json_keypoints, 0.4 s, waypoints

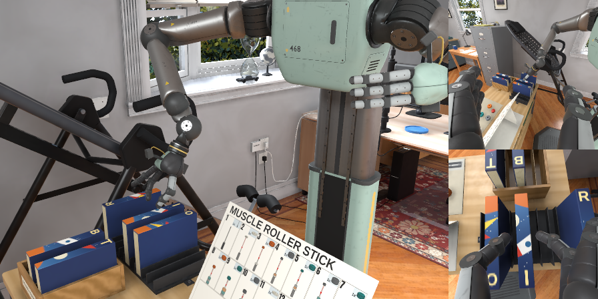R 472 -292 930, 54 -8 -84, -14 -99 0, 40, tips 0 -30 145, 23 99 133, 0 28 146, -23 102 129. L 353 268 1318, 25 -95 -16, -97 -25 -5, 126, tips 0 76 145, 23 -74 147, 0 -74 147, -23 -74 147. Base. Camera 1181 652 1485, -69 -65 -33, -68 73 0
{"right": {"points": [407.1, -282.4, 1030.3, 476.2, -261.8, 929.7, 467.8, -321.6, 929.8], "thumb": [0.0, -30.0, 145.0], "index": [23.0, 98.6, 132.7], "middle": [0.0, 28.2, 146.3], "ring": [-23.0, 102.3, 129.0]}, "left": {"points": [322.9, 382.9, 1336.8, 282.4, 250.3, 1314.2, 423.8, 286.5, 1321.2], "thumb": [0.0, 75.8, 144.9], "index": [23.0, -74.1, 146.5], "middle": [0.0, -74.1, 146.5], "ring": [-23.0, -74.1, 146.5]}, "base": [0.0, 0.0, 0.000]}

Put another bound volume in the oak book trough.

{"right": {"points": [408.5, -283.0, 1002.0, 477.6, -262.5, 901.5, 469.2, -322.1, 901.5], "thumb": [0.0, -28.0, 145.0], "index": [23.0, 103.3, 128.1], "middle": [0.0, 27.5, 146.2], "ring": [-23.0, 101.7, 129.8]}, "left": {"points": [322.7, 383.0, 1337.0, 282.3, 250.3, 1314.3, 423.7, 286.5, 1321.4]}}
